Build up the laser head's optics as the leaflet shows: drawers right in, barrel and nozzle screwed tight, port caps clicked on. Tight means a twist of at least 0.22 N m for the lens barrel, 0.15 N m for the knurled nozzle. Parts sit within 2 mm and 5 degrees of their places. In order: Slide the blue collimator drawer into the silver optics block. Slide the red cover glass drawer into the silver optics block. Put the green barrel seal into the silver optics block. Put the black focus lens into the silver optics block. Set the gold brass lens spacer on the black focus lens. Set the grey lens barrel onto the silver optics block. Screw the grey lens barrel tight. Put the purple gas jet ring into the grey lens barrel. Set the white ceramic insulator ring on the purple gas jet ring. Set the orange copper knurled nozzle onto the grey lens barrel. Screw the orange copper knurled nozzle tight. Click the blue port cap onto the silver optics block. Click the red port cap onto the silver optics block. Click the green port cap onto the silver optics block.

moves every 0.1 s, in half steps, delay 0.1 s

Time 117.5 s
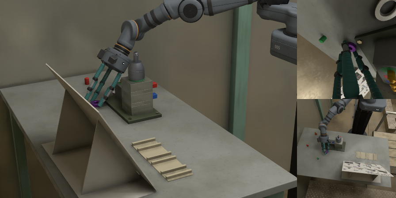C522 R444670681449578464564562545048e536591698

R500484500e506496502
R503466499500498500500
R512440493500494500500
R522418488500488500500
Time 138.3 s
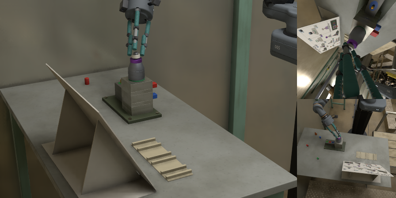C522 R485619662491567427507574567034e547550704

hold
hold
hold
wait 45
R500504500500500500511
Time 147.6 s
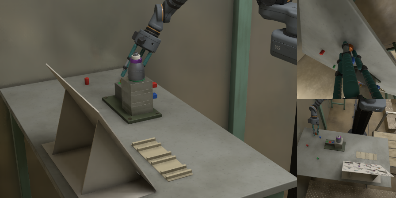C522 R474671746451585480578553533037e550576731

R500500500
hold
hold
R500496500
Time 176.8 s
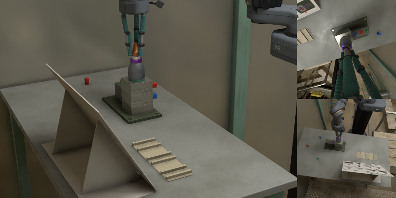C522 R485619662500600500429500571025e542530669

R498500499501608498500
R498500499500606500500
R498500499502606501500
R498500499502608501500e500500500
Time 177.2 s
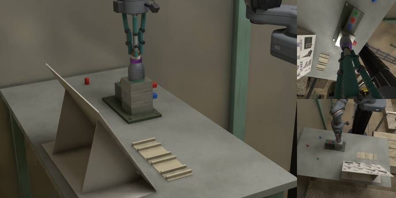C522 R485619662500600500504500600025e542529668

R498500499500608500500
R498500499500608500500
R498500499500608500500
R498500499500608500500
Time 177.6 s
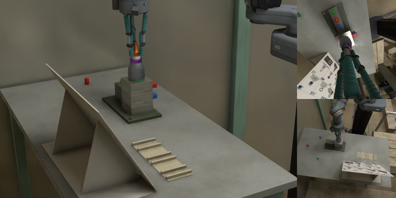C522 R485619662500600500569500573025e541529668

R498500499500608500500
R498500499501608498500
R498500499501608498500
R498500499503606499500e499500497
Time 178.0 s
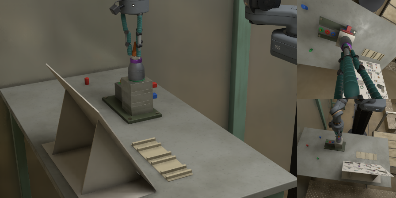C522 R485619662500600499599500488025e541528667

R498500499503606499500
R498500499500606500500
R498500499500608500500
R498500499501608498500
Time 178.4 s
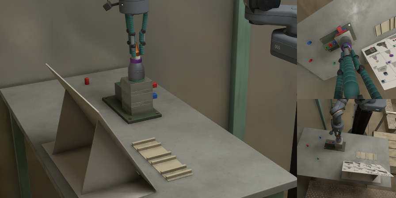C522 R485619662500600500560500420025e541527666

R498500499501600498500
R498500499501560498500
R498500499501522498500
hold
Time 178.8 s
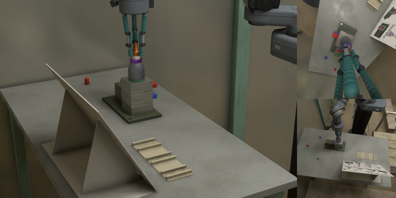C522 R485619662500600500505500400025e541526665

hold
R498500499500498500512
hold
hold
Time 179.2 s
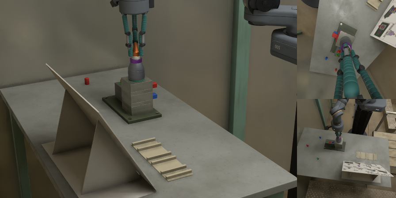C522 R485619662500600500505500400027e541526665

hold
R502500501500492500500
R502500501500456500500
R500500500500418500500
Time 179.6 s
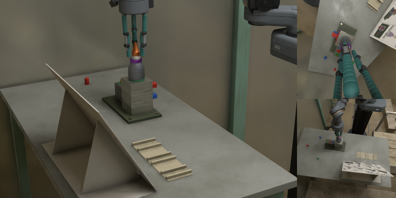C522 R485619662500600500512500401037e541526665

R500500500500400500500e501508510
R500502500500398500500
R501500503500398500500
R500500500498398499500
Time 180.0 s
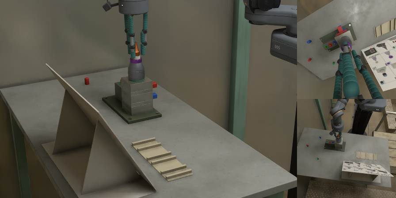C522 R485619662500600500576500435037e541528666

R499500497498398499500
R498500499497396501500
R500500500499398502500
R502500501500398500500
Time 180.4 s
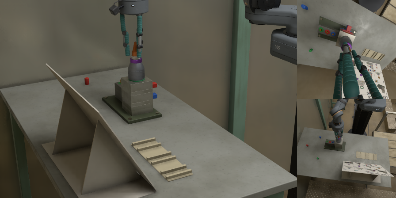C522 R485619662500600500600500508037e541528667

R500500500500398500500
R498500499498398499500
R500500500498398499500
R502500501500398500500e502508508
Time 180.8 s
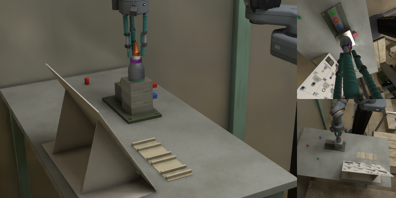C522 R485619662500600500572500570037e541528667

R500500500500400500500
R500500500498398499500
R500500500498396499500
R499500502500398500500
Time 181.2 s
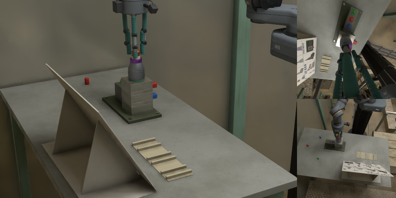C522 R485619662500600500492500600037e542530668

R499500502500398500500
R500500500498406499500
R500500500498442499500
R500500500500480500500
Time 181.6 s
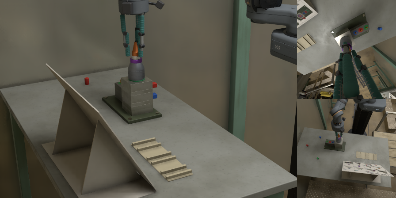C522 R485619662500600500432500574037e541530668

hold
hold
R500500500500504500463
R500500500500508500500
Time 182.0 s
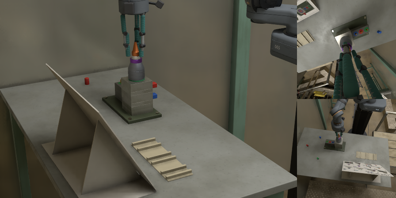C522 R485619662500600500426500567037e542530669

R500500500500508500500
R500500500500514500500
R498500499500546500500
R498500499500582500500
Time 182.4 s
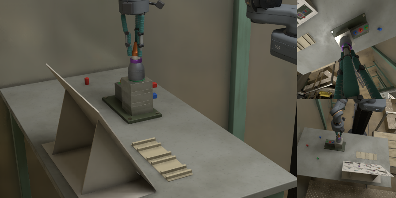C522 R485619662500600500431500573026e542530669

R498500499500596500500
R498500499500600500500e502500501
R498500499502598501500
R498500499502596501500
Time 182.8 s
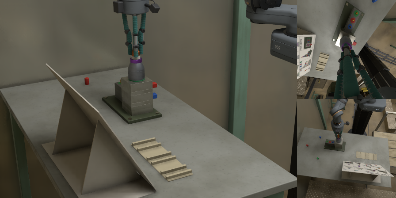C522 R485619662500600500492500600025e542529668

R498500499500580500500
R498500499500564500500
R498500499500558500500
R498500499500556500500
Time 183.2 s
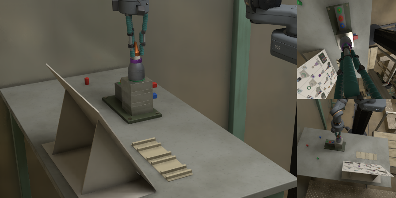C522 R485619662500600500556500583025e542529668

R498500499500558500500
R498500499500554500500
R498500499500534500500e501504503
hold
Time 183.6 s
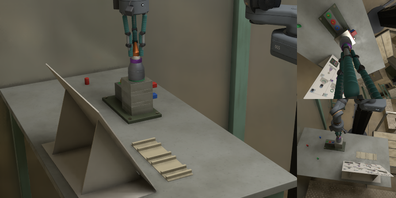C522 R485619662500600500584500555025e541528667

hold
hold
R498500499500518500500
R498500499500534500500
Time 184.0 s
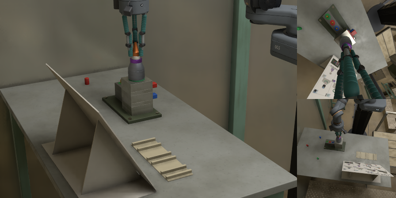C522 R485619662500600500585500553025e541529668

R498500499500526500500
hold
hold
R498500499500502500513
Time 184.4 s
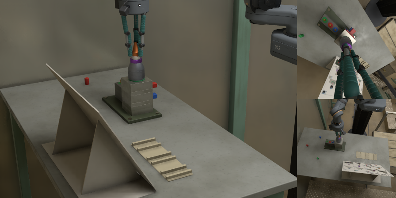C522 R485619662500600500592500539025e541529667

hold
hold
hold
hold
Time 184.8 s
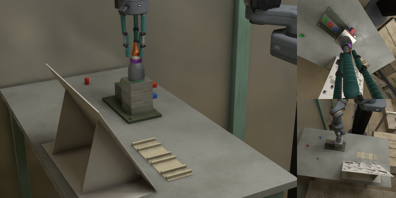C522 R485619662500600500592500538038e541529667

hold
R500498500
R500484500
R500468500
R499454504499498502500
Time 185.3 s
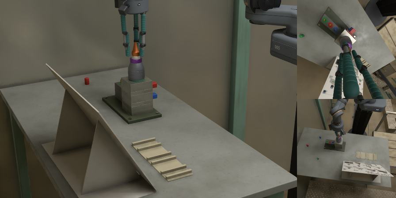C522 R485618662500600500592500538039e542528667

R500446512498498503500
R500448536495496508500
R500458562489494514500
R498476584482492520500
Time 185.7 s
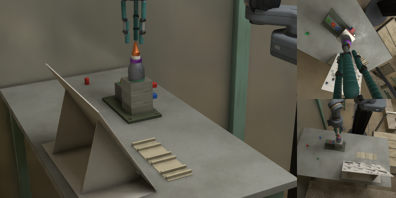C522 R485607666496600498592504540039e546524670

R497496596481490526500
R498516599480490527500
R498530592481490526500
R496544590484490525500
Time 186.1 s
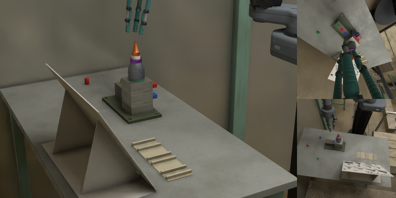C522 R485605685480597484586526544039e556520688

R495554585485492526500e520530587
R495564580486492525500
R496570576486494525500
R493576569488494523500
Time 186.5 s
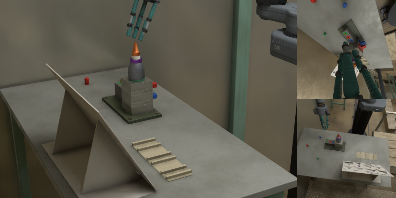C522 R484615702466590472577543546039e560527706

R494578565489494521500
R492582559490494520500
R492586557491496521500
R491590551491496521500
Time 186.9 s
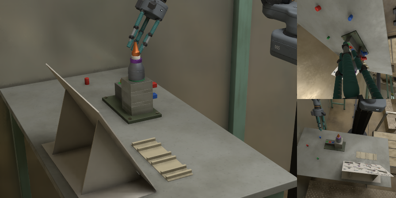C522 R483631717454581462567559545039e559542722

R489592546491498518500
R487592535493498515500
R485584523497498512500
R483562508497500508500
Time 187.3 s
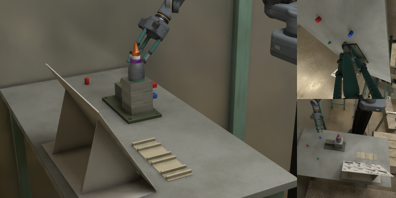C522 R480653729445570455556571543039e557564734

R485538497
R492520495
R498508496502500501500
hold
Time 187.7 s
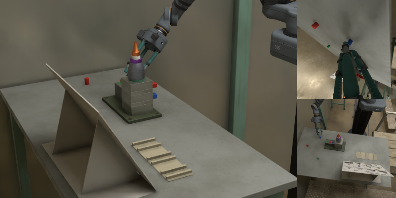C522 R478663730443568454553574542039e556576736

hold
R495506497500502500500
R488516492
R486522489
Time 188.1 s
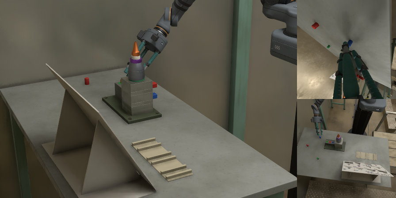C522 R477663730442568454553574542039e556576735

R485524490
R485522490
R489520491
hold
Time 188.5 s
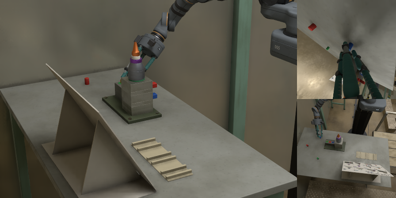C522 R474668727442568454553574542039e553581733

R498502499
hold
hold
R500502500500502500461
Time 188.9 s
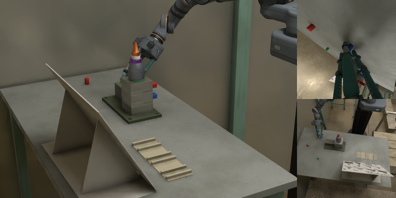C522 R473670727442568454553574542039e552582733

hold
hold
hold
hold
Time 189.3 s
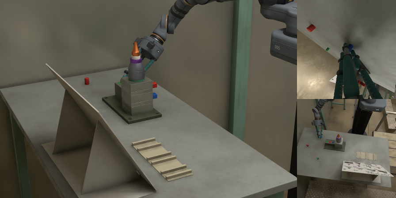C522 R473670727442568455553574541025e552582733

hold
hold
R500496500
R500482500e509492501
